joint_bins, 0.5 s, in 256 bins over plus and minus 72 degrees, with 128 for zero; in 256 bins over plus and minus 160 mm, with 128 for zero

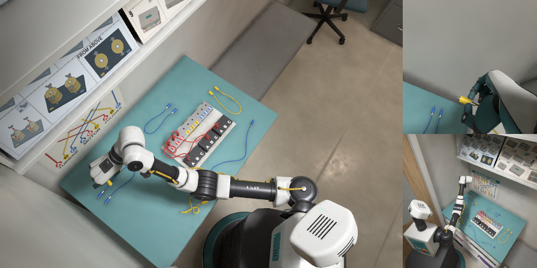R joints 83 -5 63 26 -101 -36, 697 -100 284, 21 2 -98, 60 78 14, 2, tips 18 33 107, 19 54 109, 7 45 63, -10 43 56, -22 42 51. Torso joints 278. Base. Camera 379 102 1272, 3 -41 -91, -98 -19 5

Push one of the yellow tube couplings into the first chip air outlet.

135 129 114 151 128 94 0 128 128 128 128 128 128 128 128 128 128 128 128 128 128 128 128 128 128 128
